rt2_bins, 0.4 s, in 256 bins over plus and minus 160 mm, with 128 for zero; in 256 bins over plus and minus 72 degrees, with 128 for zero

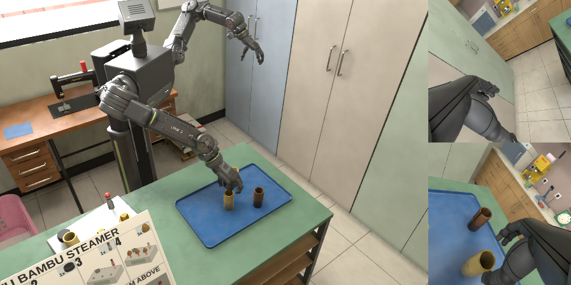R 603 -280 114, 0 0 -100, 100 0 0, 54, tips 13 6 104, 20 73 105, 5 72 105, -8 34 55, -18 33 50. L 414 390 295, 0 0 -100, -100 0 0, 81, tips 13 10 103, 18 -89 104, 3 -90 105, -11 -90 102, -24 -88 86. Base. Camera 915 -991 929, -36 70 -62, 89 45 -2

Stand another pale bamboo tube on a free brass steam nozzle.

0 128 128 101 128 128 128 84 128 128 128 128 128 128 128 128 128 128 128 128 128 128 128 128 128 128 128 128 128 0 128 128 128 128 128 128 128 128 128 128 128 128 128 128 128 128 128 128
